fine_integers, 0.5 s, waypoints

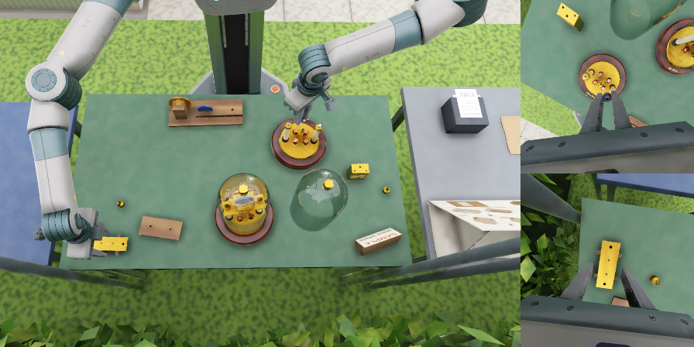R 745 -492 53, 0 0 -100, -99 14 0, 62. L 484 139 204, 0 0 -100, 56 -83 0, 18. Base. Camera 987 -85 1189, -33 8 -94, 14 99 3
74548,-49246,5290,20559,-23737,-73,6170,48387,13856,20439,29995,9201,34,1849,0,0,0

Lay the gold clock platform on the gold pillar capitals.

74584,-49250,5248,20562,-23739,-74,6170,48182,15807,18348,30063,9228,26,0,-9,7,-1
